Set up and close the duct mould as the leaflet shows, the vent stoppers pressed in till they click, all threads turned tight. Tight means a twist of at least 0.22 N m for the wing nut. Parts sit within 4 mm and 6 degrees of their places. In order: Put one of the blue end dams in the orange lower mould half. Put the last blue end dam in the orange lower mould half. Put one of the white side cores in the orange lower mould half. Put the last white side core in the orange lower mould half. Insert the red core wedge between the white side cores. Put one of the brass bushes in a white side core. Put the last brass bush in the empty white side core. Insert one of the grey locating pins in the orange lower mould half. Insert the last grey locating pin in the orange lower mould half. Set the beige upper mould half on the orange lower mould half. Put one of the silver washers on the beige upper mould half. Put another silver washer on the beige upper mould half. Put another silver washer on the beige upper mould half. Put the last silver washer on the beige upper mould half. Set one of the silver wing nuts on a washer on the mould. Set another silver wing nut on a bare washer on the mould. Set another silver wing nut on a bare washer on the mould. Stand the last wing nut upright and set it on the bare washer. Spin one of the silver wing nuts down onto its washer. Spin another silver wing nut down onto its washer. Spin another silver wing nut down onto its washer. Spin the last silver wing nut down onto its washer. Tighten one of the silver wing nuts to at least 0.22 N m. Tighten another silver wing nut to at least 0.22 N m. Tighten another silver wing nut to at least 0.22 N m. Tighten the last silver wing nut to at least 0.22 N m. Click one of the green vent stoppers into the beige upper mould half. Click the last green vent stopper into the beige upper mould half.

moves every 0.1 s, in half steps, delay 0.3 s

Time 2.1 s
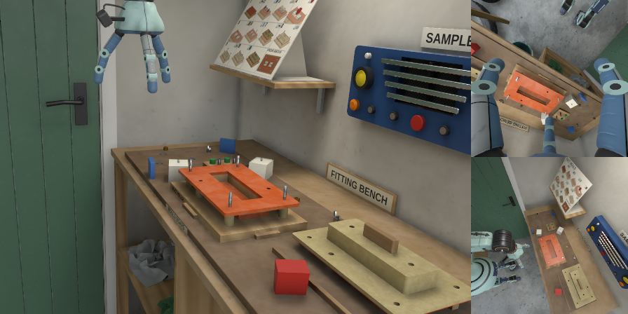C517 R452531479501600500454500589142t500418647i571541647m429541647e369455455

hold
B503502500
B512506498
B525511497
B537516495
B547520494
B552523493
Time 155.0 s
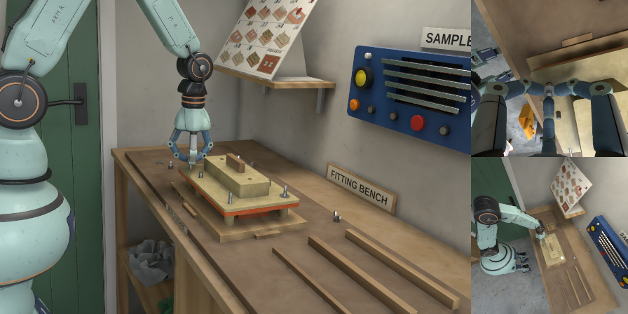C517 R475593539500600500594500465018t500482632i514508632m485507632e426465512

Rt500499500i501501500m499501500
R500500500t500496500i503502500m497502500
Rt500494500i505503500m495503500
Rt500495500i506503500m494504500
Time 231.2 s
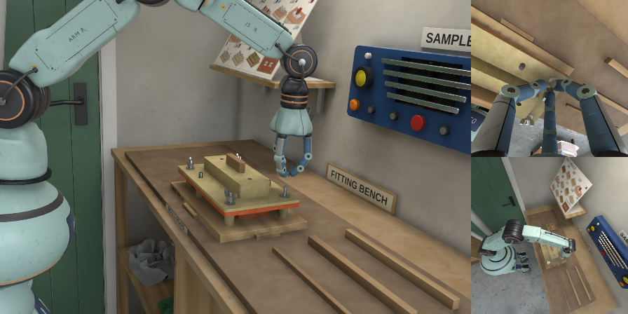C517 R533580498500600500542500409011t500485647i512507646m489507646e454483496

hold
hold
R500510502t500511495i493492495m506493496
R501520504
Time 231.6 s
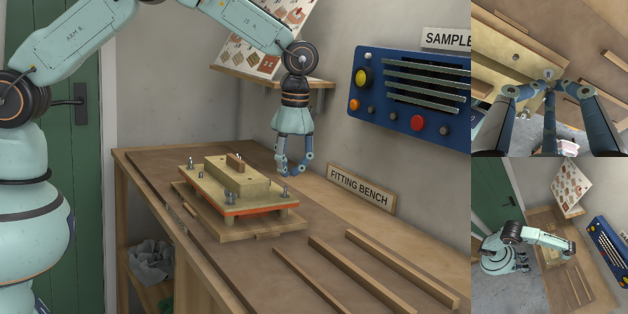C517 R533580496500600500542500409011t500485647i512507646m489507646e453482495

R501522504
R501520504
R500516500
R498512498
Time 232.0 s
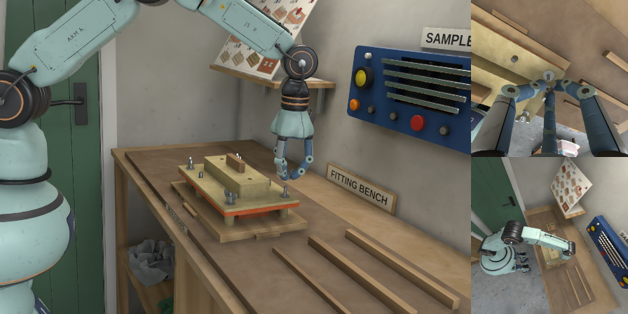C517 R533583497500600500542500409011t500485647i512507646m489507646e454484496

R497510495
R497508495i494491495m505493496
R498508498
R500508500
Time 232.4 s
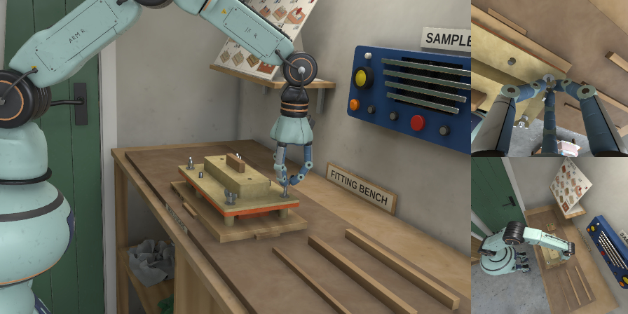C517 R533586496500600500542500409011t500485647i512507646m489507646e455485496

hold
hold
hold
R500508500
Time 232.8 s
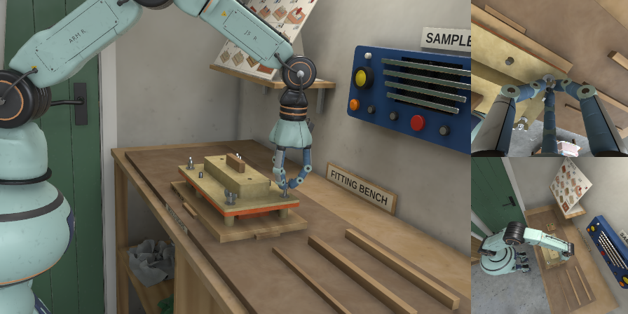C517 R533587496500600500542500409011t500485647i512506646m489506646e456485496

R500516500
R500518500m504493497
R500514500t500509496i496494497m503495498
R500508500t500503499i499498499m501498499
Rt500499500i501500500m499501500
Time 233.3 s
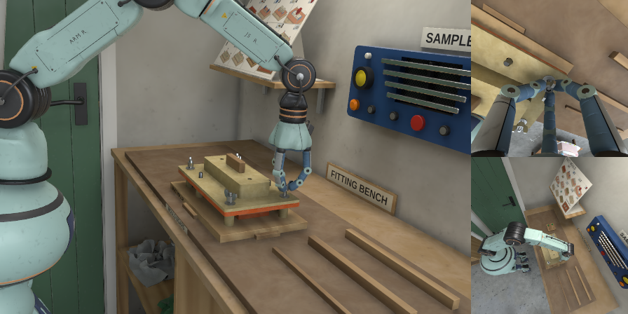C517 R533589496500600500542500409011t500485647i512506646m489506646e456486496

Rt500497500i503501500m497501500
Rt500495500i504502500m495502500
Rt500492499i508504500m492504500
Rt500494499
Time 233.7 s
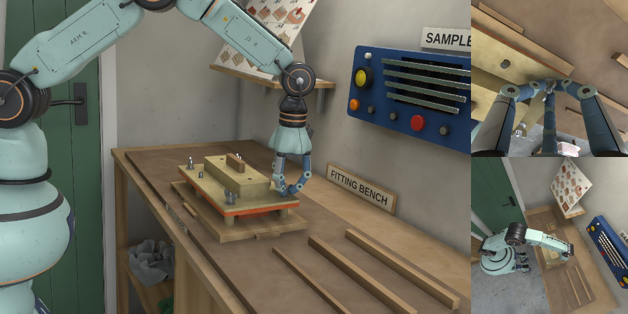C517 R533591496500600500542500409014t500484647i512507646m488508646e457486496

Rt500497500
hold
hold
R500484500
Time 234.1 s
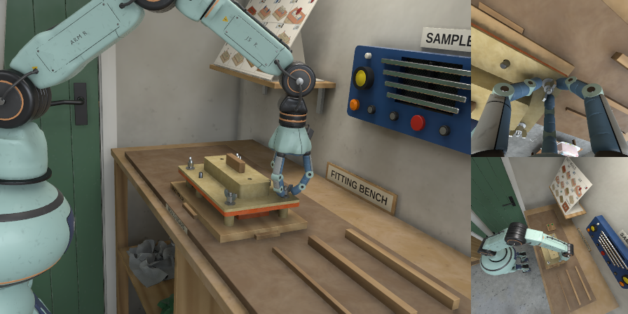C517 R533591496500600500542500409029t500476646i519511646m481511646e457486496

R501468496500502500500i500500501
R499452480494512499500
R500450462488524500500
R499466441480534499500i499500500
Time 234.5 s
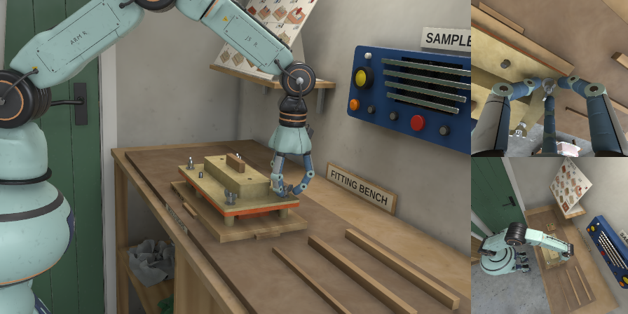C517 R533589496500600500542500409031t500476647i520512646m480512646e456485496

R499486429476542498500
R499496429476542496500
R500498435479538495500
R500498451483528495500
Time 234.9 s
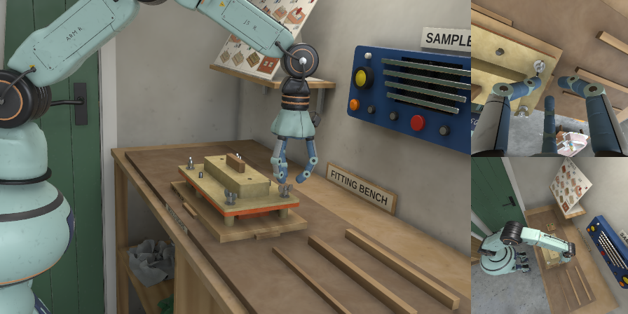C517 R533580486500599489523489403031t500476647i520512647m480512646e454483494

R501498470488518496500
R500500486
R501500496498502500500
hold
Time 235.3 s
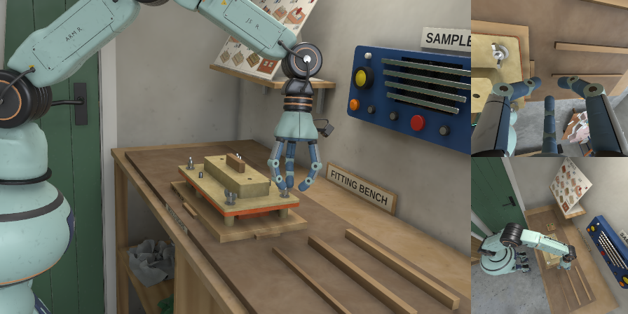C517 R533580473499597476498476403031t500476647i520512647m480512646e454483492

hold
R500500500t500495500i505503500m495503501
Rt500483500i515509500m485509501
Rt500472500i525514500m475514500
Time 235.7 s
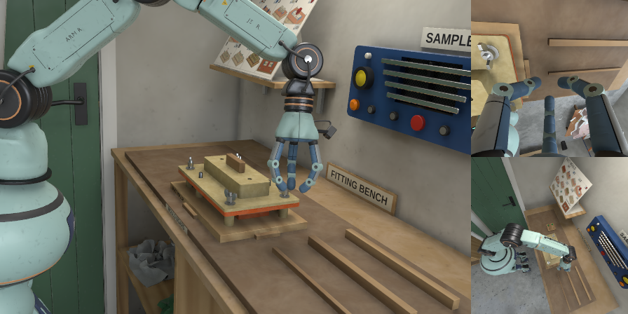C517 R533580472499597475495475403031t500476647i520512647m480512646e454484492

Rt500465500i531518500m469518500
Rt500463499i534519499m466519499
Rt500471500i529516499m472516499
hold
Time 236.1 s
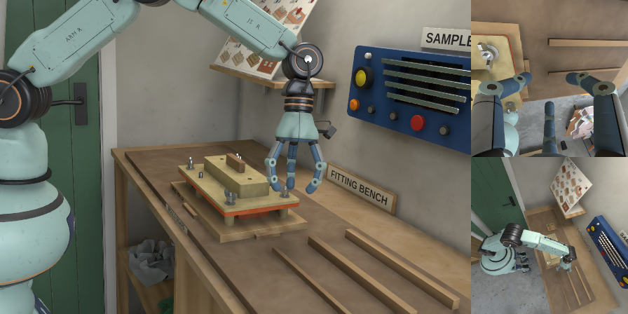C517 R533580472499597475495475403083t500449648i542525648m457525648e454484492

Rt500492499m492505499
hold
hold
hold
